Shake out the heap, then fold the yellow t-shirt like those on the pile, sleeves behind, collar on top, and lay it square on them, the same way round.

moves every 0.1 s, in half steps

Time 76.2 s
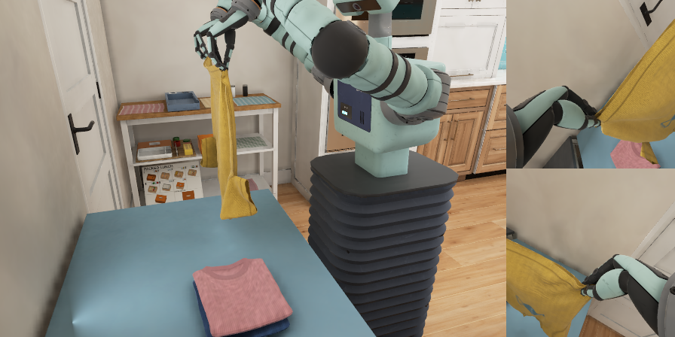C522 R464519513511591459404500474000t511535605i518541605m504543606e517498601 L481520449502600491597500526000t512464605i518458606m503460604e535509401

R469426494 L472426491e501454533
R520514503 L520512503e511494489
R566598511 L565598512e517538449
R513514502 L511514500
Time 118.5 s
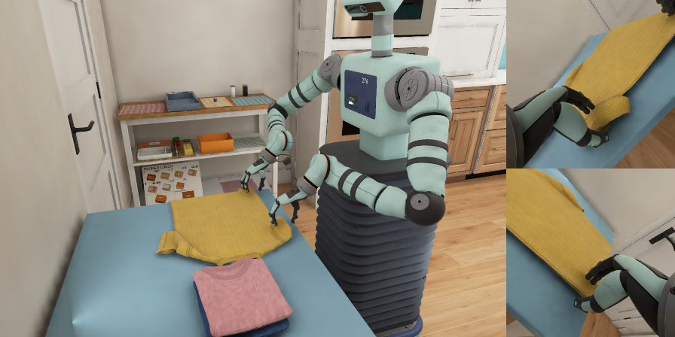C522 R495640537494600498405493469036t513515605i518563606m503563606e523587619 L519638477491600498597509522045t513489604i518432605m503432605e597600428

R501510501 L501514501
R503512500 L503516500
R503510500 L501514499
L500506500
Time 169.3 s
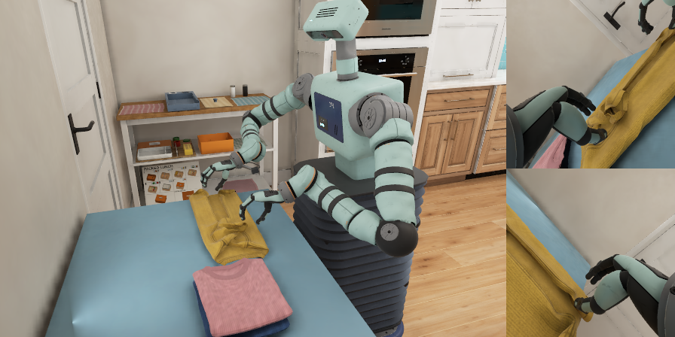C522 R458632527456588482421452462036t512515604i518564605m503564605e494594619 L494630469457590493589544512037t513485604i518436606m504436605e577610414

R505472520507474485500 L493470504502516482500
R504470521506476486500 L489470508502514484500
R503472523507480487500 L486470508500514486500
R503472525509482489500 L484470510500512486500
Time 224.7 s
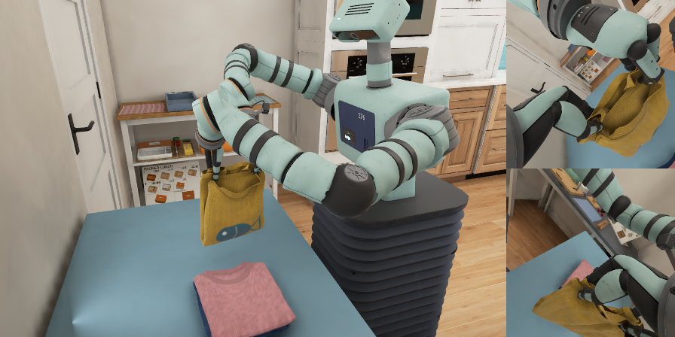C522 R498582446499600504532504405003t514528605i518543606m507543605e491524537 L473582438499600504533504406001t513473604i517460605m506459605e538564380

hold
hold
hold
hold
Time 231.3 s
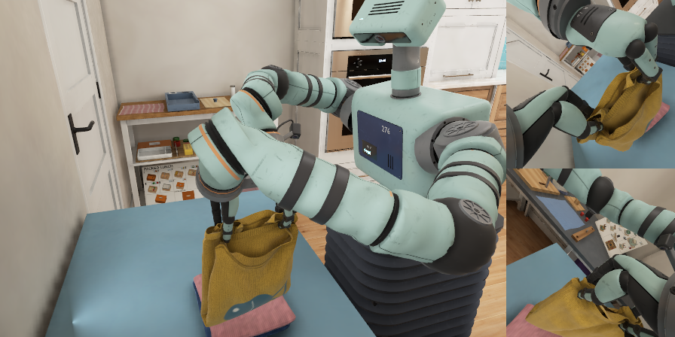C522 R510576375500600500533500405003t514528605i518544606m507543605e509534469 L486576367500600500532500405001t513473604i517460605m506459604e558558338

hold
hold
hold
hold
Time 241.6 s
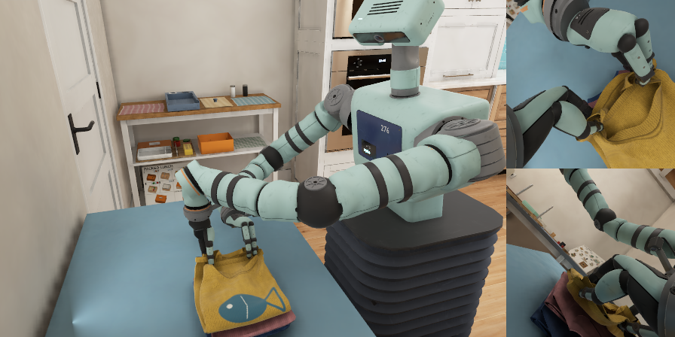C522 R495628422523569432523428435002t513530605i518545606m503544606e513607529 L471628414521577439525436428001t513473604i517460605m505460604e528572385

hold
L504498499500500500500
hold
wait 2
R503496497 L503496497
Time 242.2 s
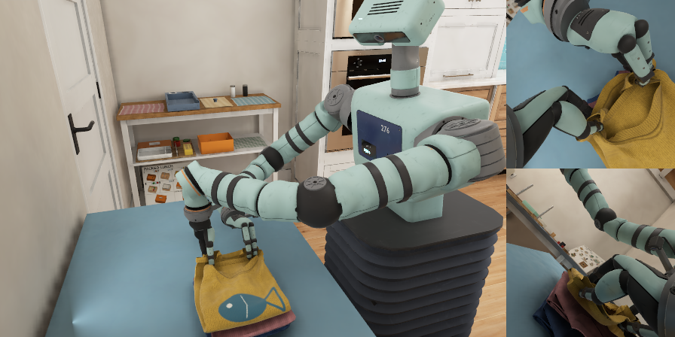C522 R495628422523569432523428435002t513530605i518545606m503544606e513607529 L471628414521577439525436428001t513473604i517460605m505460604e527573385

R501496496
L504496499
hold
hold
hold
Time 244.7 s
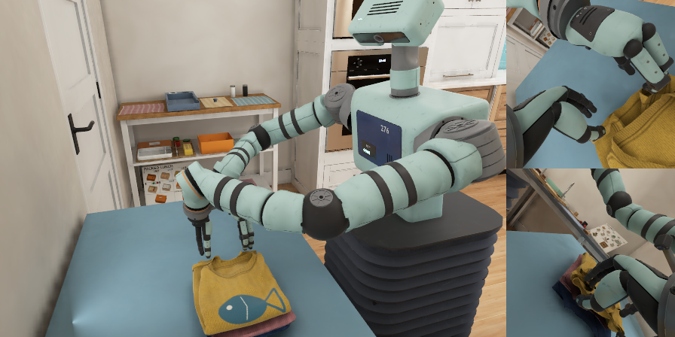C522 R491628432512592462530460413027t513519604i518559605m504559605e502589536 L468628424513593464530462413026t513480604i518441605m503441605e529577381

R498480510524498507500 L500480508521500507500
R500474506525500509500e472438486 L501474507521500507500
R501466501523500509500e475436483 L501468501523500509500
R504462499521500507500 L504462499521500507500
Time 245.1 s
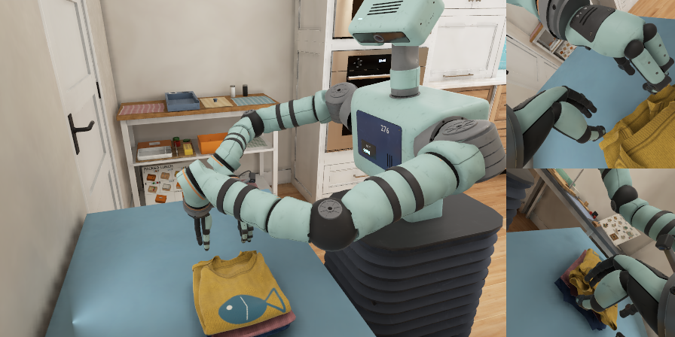C522 R490622434506598481532480407027t513519604i518559605m504559605e497576534 L467622426506598482532481407026t513480604i518441605m503441605e532578376

R506460494521500507500 L507460493518500507500
R506460492517500506500 L507462490517500506500
R506466489513500504500 L506468489514500506500
R506476492511500503500 L503476492510500504500
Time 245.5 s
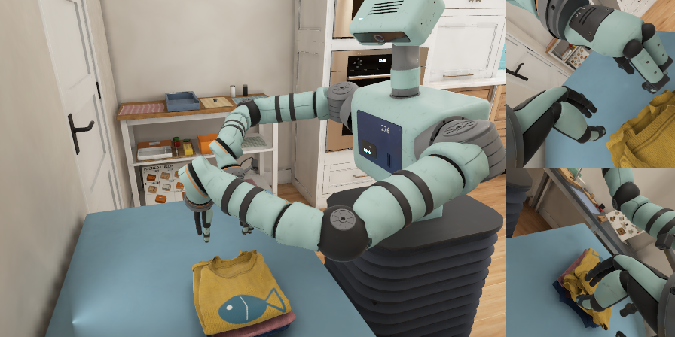C522 R491615433502600493532493406027t513519604i518559605m504559605e494566529 L467615424502600493533493406026t513480604i518441605m503441605e535579370

R504486496
L503494500
hold
hold
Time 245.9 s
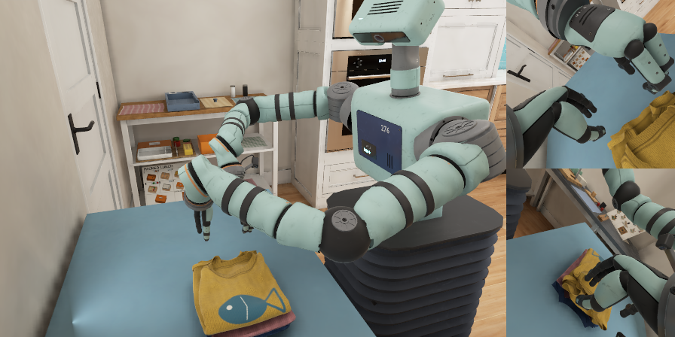C522 R491614433502600495533495406027t513519604i518559605m504559605e493564527 L467614424501600495533494406026t513480604i518441605m503441605e535579369

R506498486 L507500487
R510500470497500500500 L513502476499500499500
R513504462 L516506468
R513508462497500500500 L516510468497500500500
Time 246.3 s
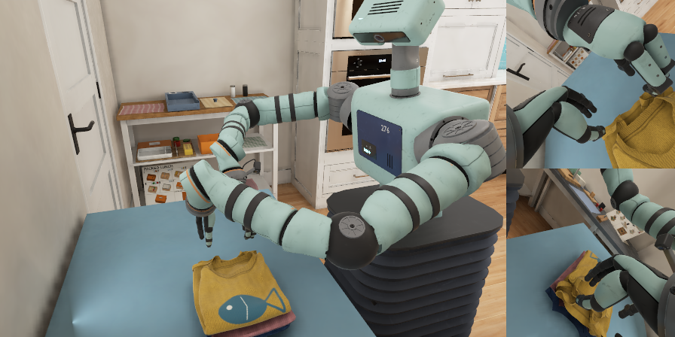C522 R493615427502600494533493406027t513519604i518559605m504559605e493565523 L469615420502600494533494406026t513480604i518441605m503441605e537580366

R510512465496500499500 L514514472496500499500
R510516470494500497500 L513518476494500497500
R509520480 L510522482
R506524492497500500500 L507526490497500500500
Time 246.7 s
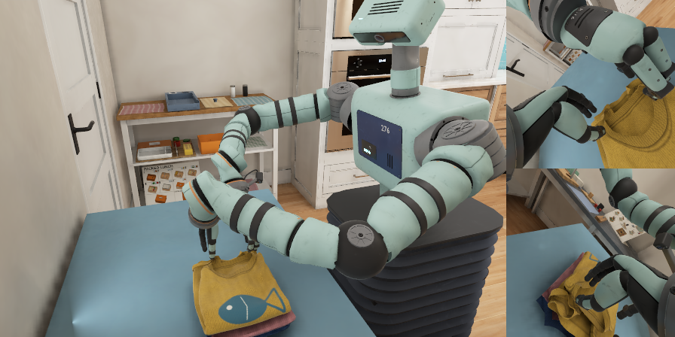C522 R495620420504600491533490406027t513519604i518559605m504559605e493570517 L472620414503600491533490406026t513480604i518441605m503441605e540582363

R504528496 L504528496
R504530499 L503528500
R503530500 L503528500
R503526500 L503524500
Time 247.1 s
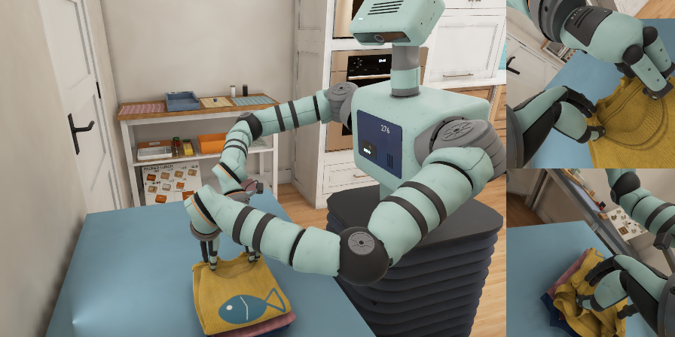C522 R495627420504599490533490406027t513519604i518559605m504559605e494574516 L472627413503599490532490406026t513480604i518441605m503441605e541585363

R503516500 L503512500
hold
hold
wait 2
Rt500505500i500495500m500495500 Lt500496500i500504500m500505500
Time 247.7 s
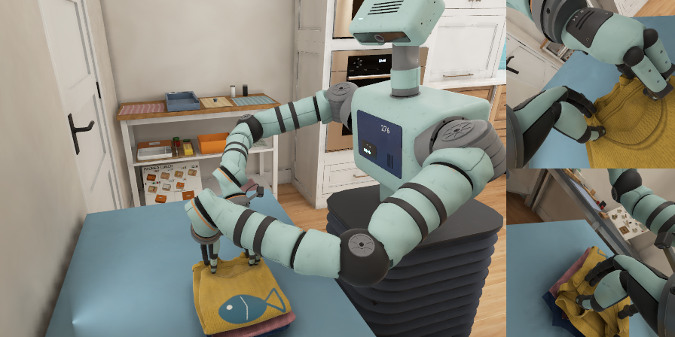C522 R495628420504599490533490406026t513520604i518559605m504559605e494576516 L472629413503599490532490406026t513480604i518441605m503441605e541586364

hold
Ri500495500m500495500 Lt500496500i500505500m500505500
Rt500504500i500495500m500495500 Lt500496500i500505500m500505500
Rt500504500i500495500m500495500 Li500505500m500505500
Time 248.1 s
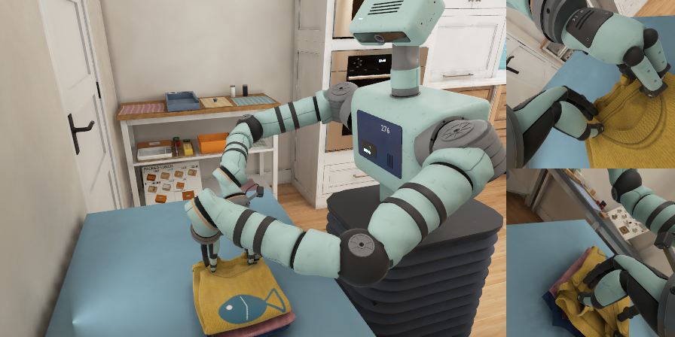C522 R495628420504599490533490406014t513525604i518552605m504552606e494576516 L472629413503599490533490406015t513475604i518448605m503448605e541586364

Rt500504500i500495500m500494500 Lt500496500i500505500m500505500
Rt500504500i500494500m500494500 Lt500496500i500505500m500505500
Rt500504500i500494500m500494500 Lt500496500i500505500m500505500
Rt500504500i500494500m500494500 Lt500496500i500505500m500505500
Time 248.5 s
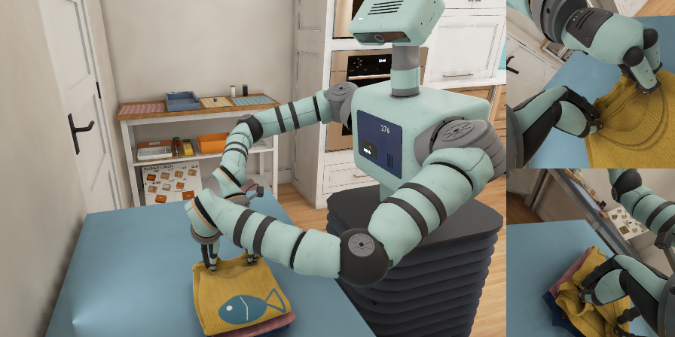C522 R495628420504599490533490406004t513529604i518546606m504545606e494576516 L472629413503599490533490406005t513471604i518453606m503453606e541586364

Rt500505500i500494499m500494499 Lt500496500i500506500m500506500
Rt500505500i500494498m500494499 Lt500496500i500506499m500506500
Rt500505500 Lt500496500i500506498m500506499
Rt500506500i500497499 Lt499495500
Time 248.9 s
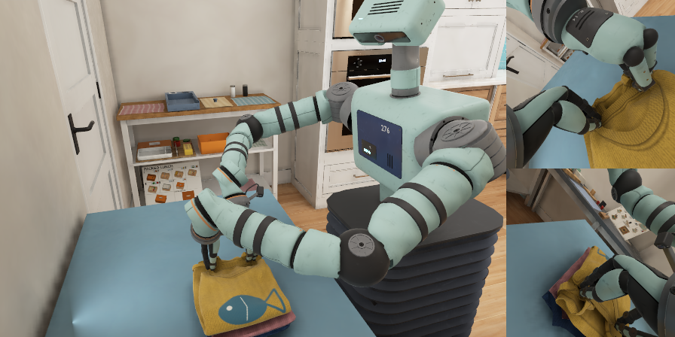C522 R495628420504599490533490406000t512533605i518541605m503539605e494576516 L472629413503599490533490406000t513467605i518459605m503461605e541586364

Rt500507499 Lt500495500
Rt500508499i499500500m500499500 Lt500493499m500501500
Rt502514495i498493498m500495498 Lt500493499i499501500
Rt503524489i498486494m501491496 Lt501486495i498506498m501504498
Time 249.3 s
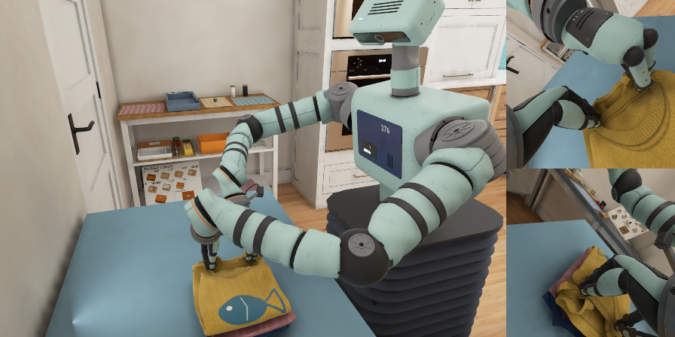C522 R495628420504599490533490406000t512536606i518542606m503539606e494576516 L472629413503599490533490406000t512465605i519458606m503461606e541586364

Rt504532484i497479489m502489493 Lt503477489i498514493m501508495
Lt504471484i497520490m501511494
hold
Rm502490494
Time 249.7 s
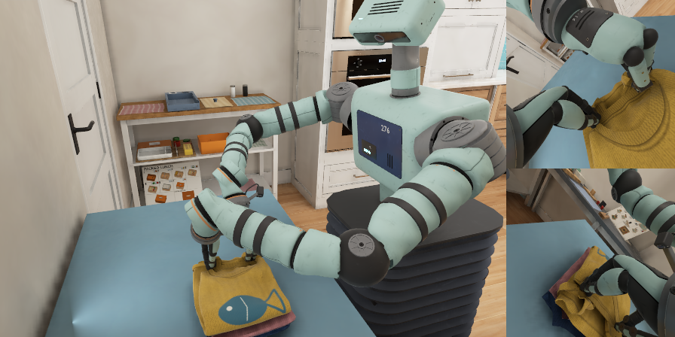C522 R495628420504599490533490406000t511542604i518539604m503538605e494576516 L472629413503599490533490406000t512461604i519459605m504463605e541586364

Lt504474486i497519490m501509494
hold
Lt504474486
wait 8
R501492501496500499500 L501492501496500499500
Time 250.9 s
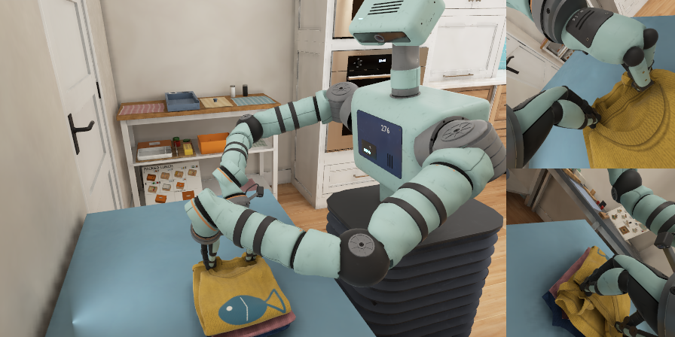C522 R495628420504599490533490406000t511542604i518539604m503538605e494576516 L472629413503599490533490406000t512459603i518460605m503463605e541586364

R501486504493500499500 L500486503493500499500
R500486506493500499500 L500484506492500497500
R501486507492500497500 L501486507490500496500
R500488508489500497500 L500488508490500496500
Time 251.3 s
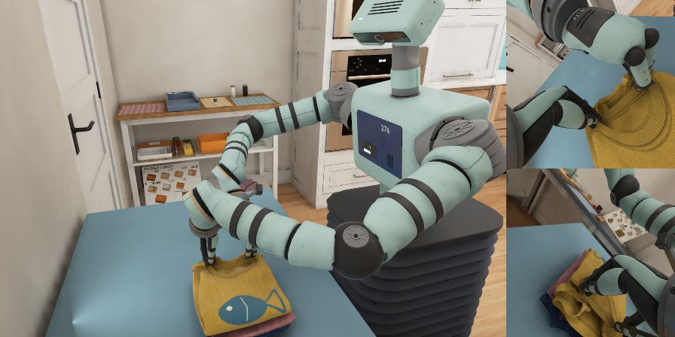C522 R495626420505599485532484407000t511542604i518539604m503538605e495577519 L472626414505599484532483407000t512459603i518460605m503463605e539583365

R498490510487500496500 L498490510489500497500
R498492513490500496500 L497492511489500497500
R497492514492500497500 L497492511492500497500t501504501i499499500m500495500
R498494513492500497500t501495501i500503501m500504500 L497494511493500499500
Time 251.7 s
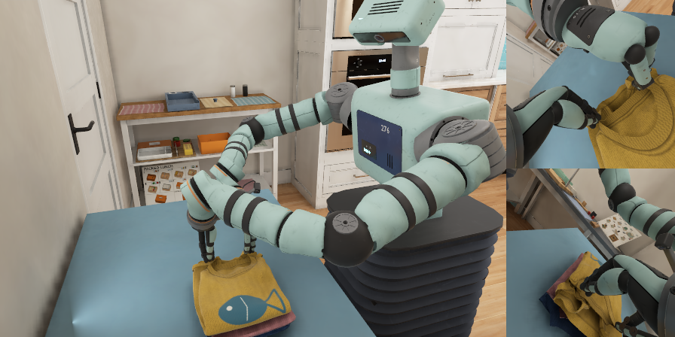C522 R494624423508597477532475408000t511542604i518539604m503538605e496580524 L471625416508597476532475408000t512460604i518458605m503462605e536580369

R500498511494500497500 L498496510494500497500t501502500
R500498506497500500500 L500496506t501493497i499508497m501500500
Rt501499499i499498499m500501500 Lt501495498i500507498m500500501
Rt501498499 Lt500499499i500504499m500499501
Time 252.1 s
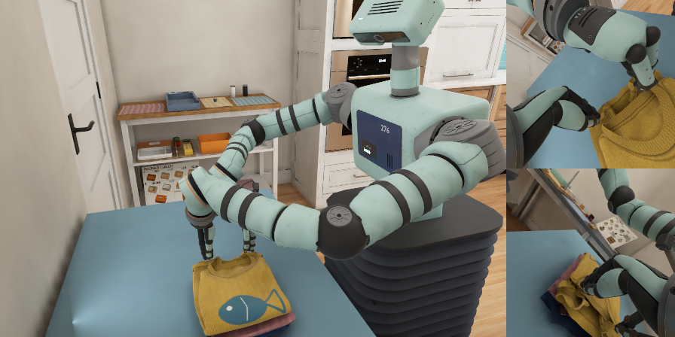C522 R493624424509596474532472409000t512540604i519543606m503541605e497582526 L470625417509596474531472409000t512461603i518456606m504460604e534579371

Ri500498499 Lt500500499
Rt500501499i500497499 L503498500499500501500t500501500i500503499m499498501
Rt500501500 Lt500499499i500503499
hold
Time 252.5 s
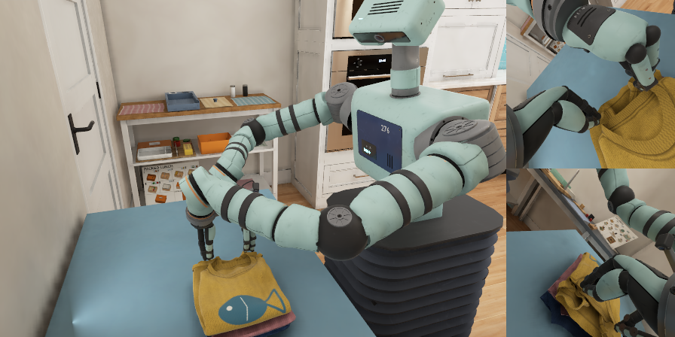C522 R493624424509596474532472409000t512539603i519542605m503540605e497582526 L470625417509596473532472409000t512462603i519458606m503460605e534579371

Ri500498500m499501501 Lt500499500i500501500
Lt500499500
Rt500500499
Rt500497500i500501500m500502501 Lt500500499
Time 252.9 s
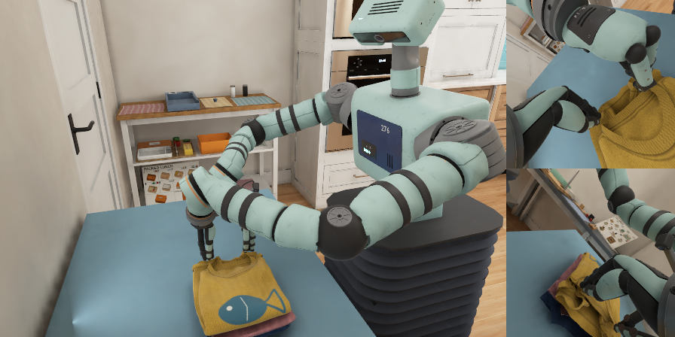C522 R493624424509596474532472409000t511539603i519541605m502540605e497582526 L470625417509596473531472409000t512462603i519456606m503460605e534579371

Ri500501500
Rt500499499
Rt500501499i500501500 Lt500498499i499503499m500499500
R503494500499500499500t500499500i501503501m499503501 L503494500499500499500t499500500i499501500m500498500
R504492499494500497500t500490501i502511502m499510501 L504490499494500497500t500509501i500493501m500490501
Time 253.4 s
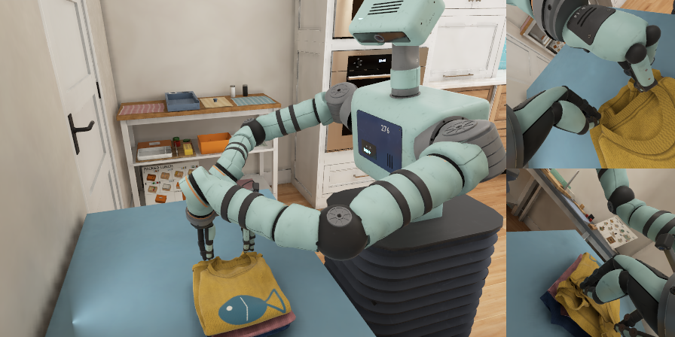C522 R493624424509596473532472409000t511537602i519540605m502542606e497582526 L470625417509596473531472409000t512463603i519457606m503459605e534579371

R503490497490500496500t500480501i502520502m499519502 L506490497492500497500t500519501i500484501m499482502
R503490497489500497500t500479501i501521501m500514500 L506490497489500497500t500520500i500481500m500486500
R503490497487500496500t500486501i499514499m501511499 L504490499487500496500t500514500m501488499
R503492497486500494500t501494501 L504492499486500494500
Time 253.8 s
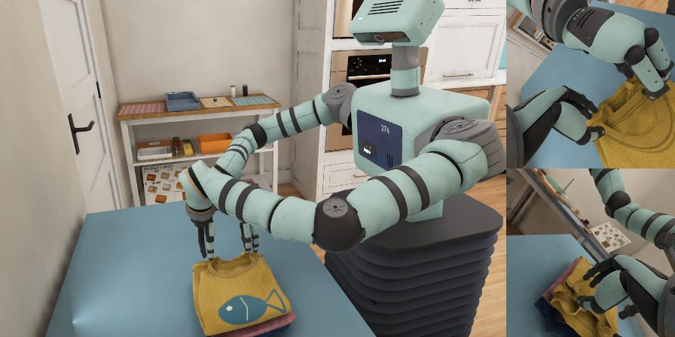C522 R494623423512594467531465412027t511519603i521559607m502558607e499586527 L471623416511594466531465412025t512480604i519442607m502443606e532576373

R501496499484500496500i498502499e511524506 L506494497484500496500t500502501
R501496499483500494500t501500500 L506494497483500494500
R503500497483500494500t501501500 L504498499483500494500t501499500i499500499
R504506499482500496500m501500500 L503504500482500496500t501499500i499501499
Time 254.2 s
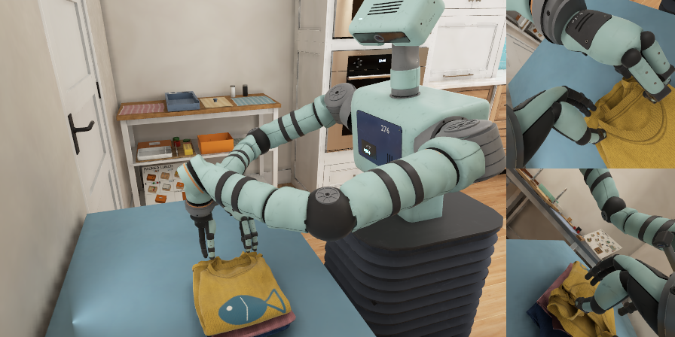C522 R494622422516587454529451417034t512516604i518563606m502562606e502592529 L471623415516587454529451417034t512484604i519437606m503438605e530573376

R504510499480500494500t501501500i499499499m501500499 L501508499480500494500
R503514500479500493500 L503512500480500491500
R503516500483500494500 L504514499483500494500
R504516499490500496500 L504514499490500498500
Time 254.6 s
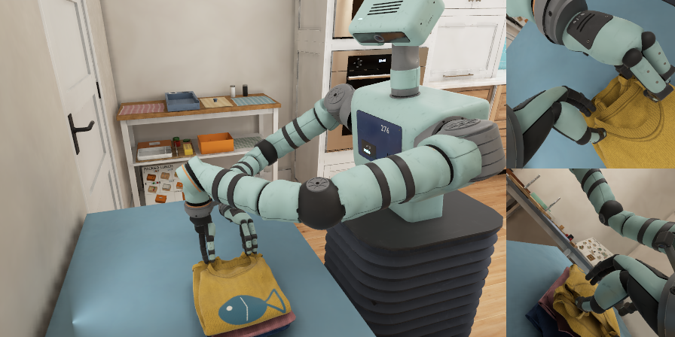C522 R494625422520579442526439426033t512516604i517562605m503562605e508602529 L472626415520579442526439425033t512483604i518438605m503438605e528572383

R506516497496502499500 L504512499496500499500
R504514496497502500500 L504512496496500499500
R504508496497500500500 L504508496
R504504496 L506502497
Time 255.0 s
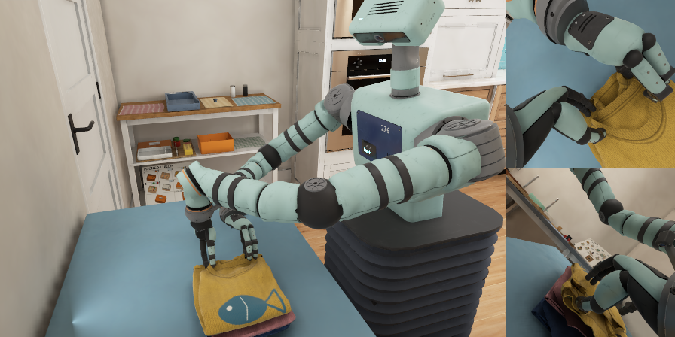C522 R495629421521577439525436427032t512517604i517562605m503562605e511605527 L472629414521577440525436427033t513483604i518439605m503439605e528573385

R506500494499500499500 L506500494
R506498492 L506500489499500499500
R506498489t501500501 L507500487
R504498487 L507500487m500499501
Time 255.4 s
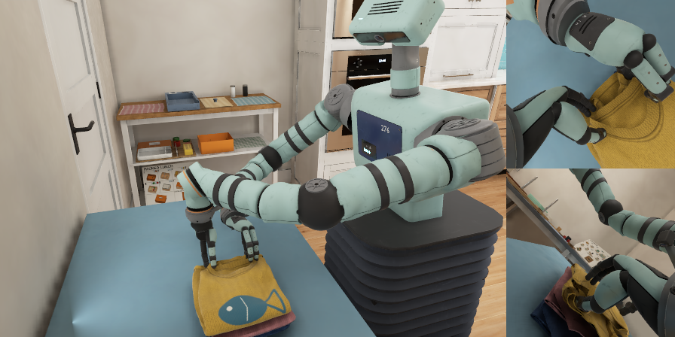C522 R495629419521576439525435428032t512517604i517562605m503562605e511606526 L472629413521577439525436428032t513483604i518439605m503439605e528573384

R504498490 L507500487i500499501
Rt500499500
hold
hold
hold
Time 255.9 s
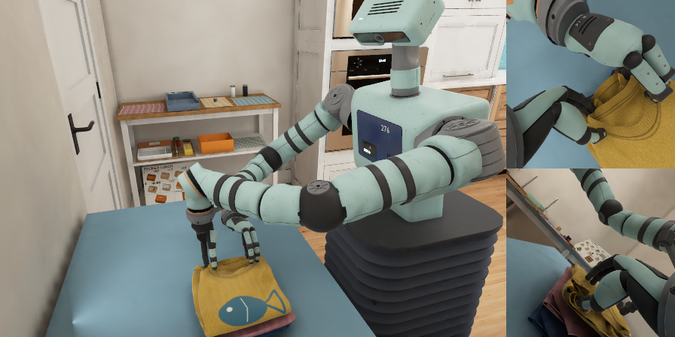C522 R495629418521576439525435428032t513517604i517562605m503562605e511606525 L473629412521577439525436428032t513483604i518439606m503439605e528573382

Li500499500
hold
Rt500498500
Rt500499500i500501500 Li500501500m500500501
R503498497t500504500i500496500m500496500 Lt500496500i500506500m500505500
Lm500505500
Rt500504500m500496500 Lt500496500i500506500m500506500
Rt500504500i500496500m500496500 L503498497t500496500i500506500m500505500
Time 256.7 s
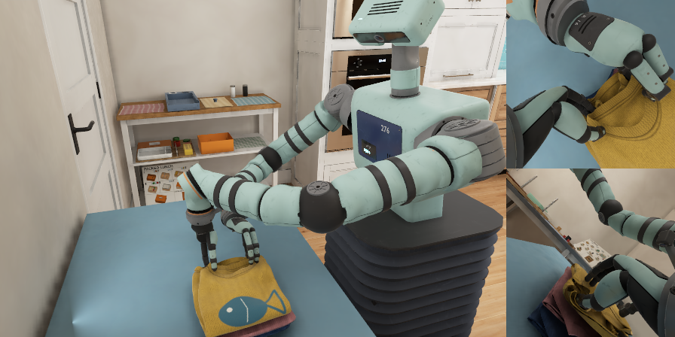C522 R495629418521576439525435428025t513521604i517558605m503558605e511606525 L473629412521576439525436428023t513480604i518445606m503444605e528573382

Rt500504500m500496500 Lt500496500i500506500m500505500
Rt500504500i500496500m500496500 Lt500496500i500506500m500505500
Rt500504500i500496500m500496500 Lt500496500i500506500m500505500
Rt499504500i500496500m500496500 Lt500496500i500507500m500505500
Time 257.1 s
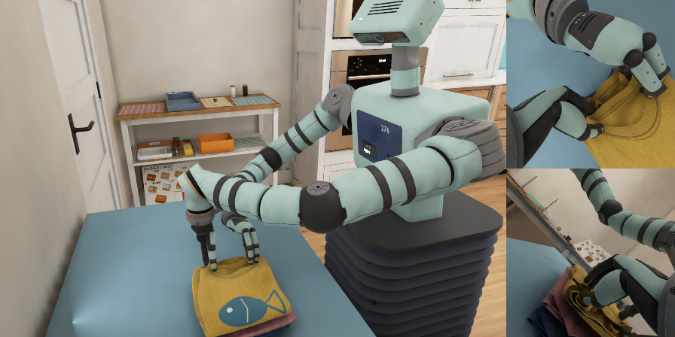C522 R496629418521576439525435428015t513525604i517554605m503553605e511606525 L473629411521576439525435428012t513476604i518452606m503451606e528573382

Rt499504500i500496500m500495500 Lt500496500i500507499m500506500
Rt500504500i500496500m500495500 Lt500496500i500508498m500506500
Rt500504500i500496500m500495500 Lt500495500m500506499
Rt500505500i500496500m500495500 Lt500495500m500506500
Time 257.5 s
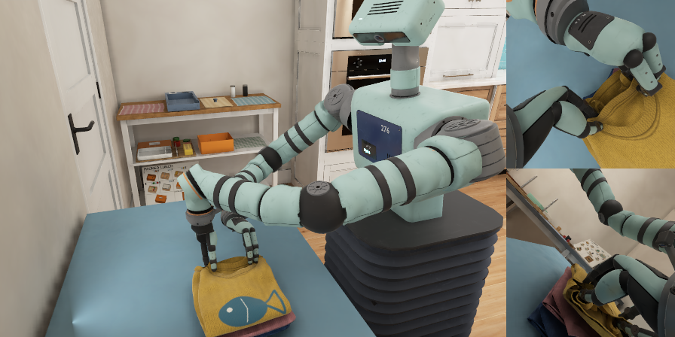C522 R496629418521576439525435428006t513530605i517549605m503548605e511606525 L473629411521576439525435428002t513472605i518459605m503457606e528573382

Rt500505500i500495500m500495500 Lt500494500m500505500
Rt500505500i500495500m500495500 Lt500493499
Rt500507500i500494500m500494500 Lt501490497i499506498m501504498
Rt500508499i500493499m500493499 Lt502479492i498513494m501508495
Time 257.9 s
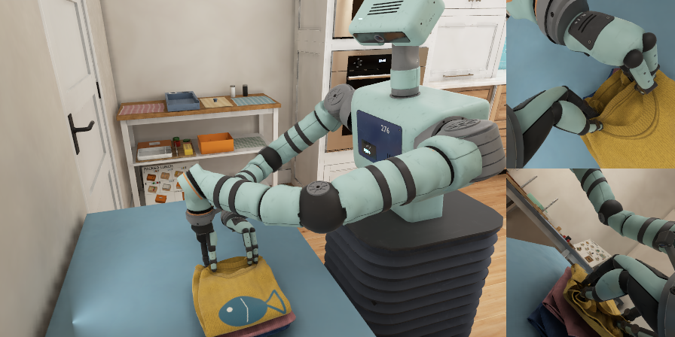C522 R496629418521576439525435428001t513531606i518546606m503544607e511606525 L473629411521576439525435428000t513471606i518459605m503460607e528573382

Rt500504499i500492498 Lt503470486i497519490m501511493
Rt501514496m501494497 Lt504469484i497521488m501511493
Rt502526491i498486494m501491495 Lt504469485
Rt504536485i497481491m501488493 Li497520489m501510494
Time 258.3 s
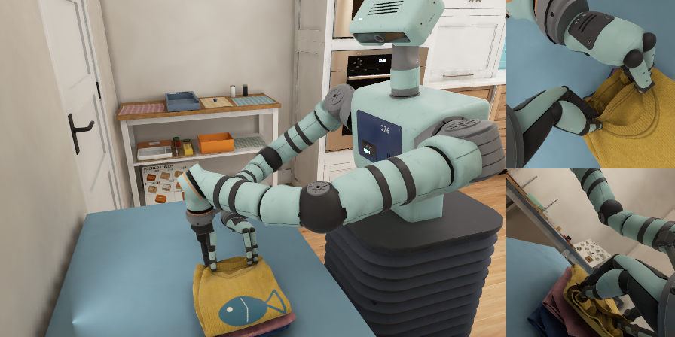C522 R496629418521576439525435428000t512531606i518544606m503542607e511606525 L473629411521576439525435428000t512470605i518460605m504461605e528573382

Rt504537482i498479489m502487492
Rt504536483 L504496499
R503498497
Ri498480490 L503498497
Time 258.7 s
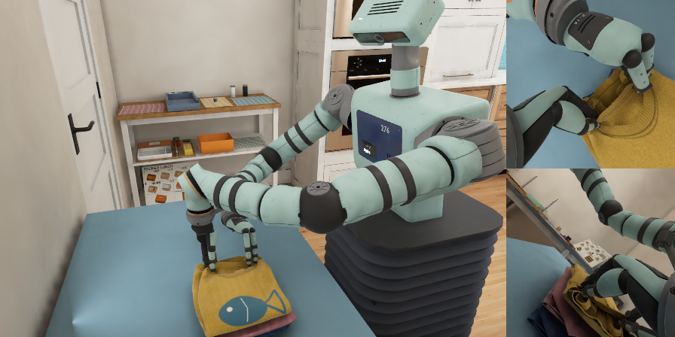C522 R496629418521576439525435428000t511532606i517542605m502542607e511606525 L473629411521576439525435428000t510467604i518463604m503460606e528573382

Lm502512493
hold
R504498499 L504496499
hold
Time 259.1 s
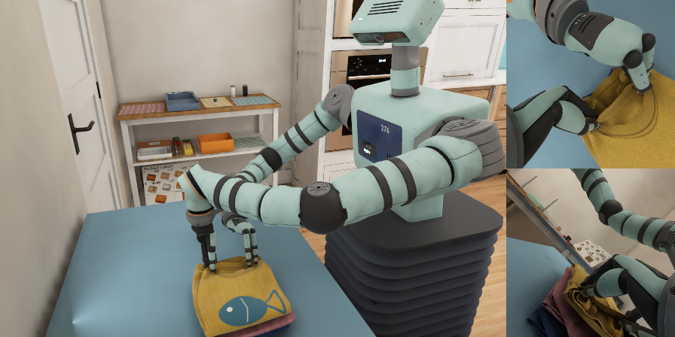C522 R496629418521576439525435428000t511532606i518542605m502542607e511606525 L473629411521576439525435428000t510467604i518463604m503460606e529574382

hold
R501498499
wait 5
R503492500 L503492500
R503488500 L503488500
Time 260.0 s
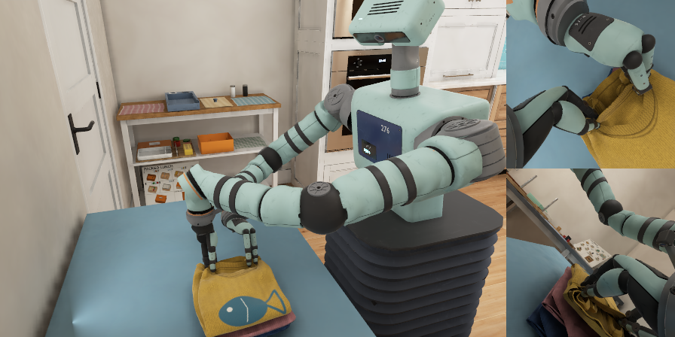C522 R496629417521576439525435428000t511533606i518542605m502542607e511606525 L473629411521576439525435428000t510467604i518463604m503460606e529573382

R501486501 L503486500
R501484504 L501486501
R500486506 L500486506
R500488506 L499486507
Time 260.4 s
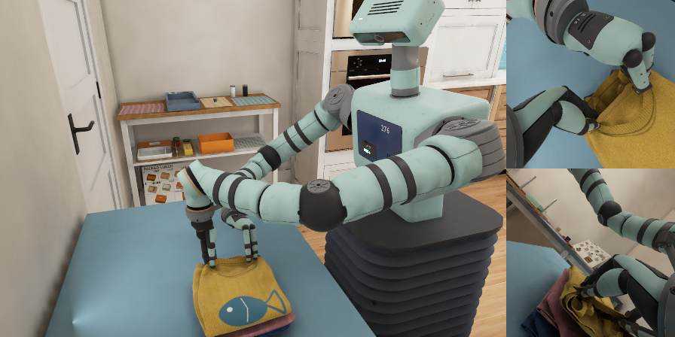C522 R495627418521576439525435428000t511533606i518542605m502542607e510605526 L473627412521576439525435428000t510467604i518463604m503460606e528572382

R500490508 L499488507
R497492511 L498492510
R498492513t506535483 L497494514
R498494513 L496494513
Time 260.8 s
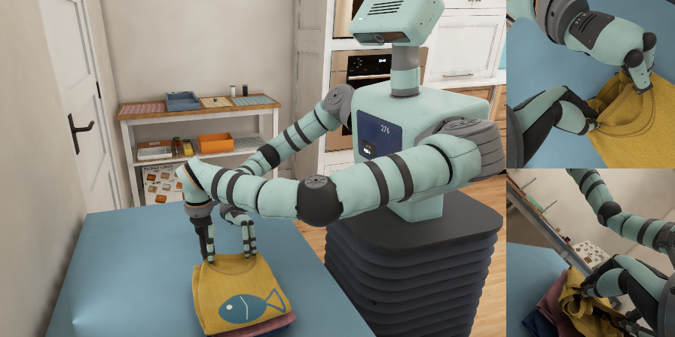C522 R495625420521576439525435428000t511533606i518542605m502542607e510604528 L472625414521576439525435428000t510467604i518463604m503460606e527571385

R497496514 L497494511
R497496511 L497494511
R500496506
hold
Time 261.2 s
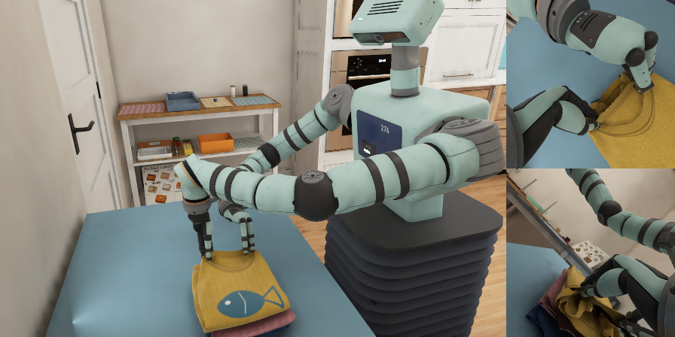C522 R494625423521576439525435428000t511533606i518542605m502542607e510604530 L470625416521576439525435428000t510467604i518463604m503460606e527571387

hold
hold
hold
R503498503497500500500 L503498503497500500500
R503498506494500500500 L501498504494500500500
